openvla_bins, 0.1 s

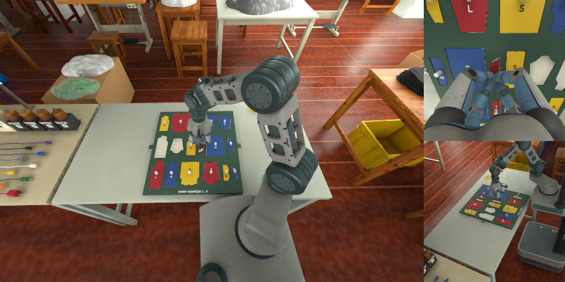R -52 -5 796, 1 56 83, -72 -57 40, 5, tips 0 -13 156, 13 0 156, 0 11 157, -11 0 157. Base. Head -4 56. Camera 719, 0 -56 -83

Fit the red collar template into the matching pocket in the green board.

127 128 128 128 127 128 0 128 128 128 128 128 128 128 128 128 128 128 128 128 128 128 128 128
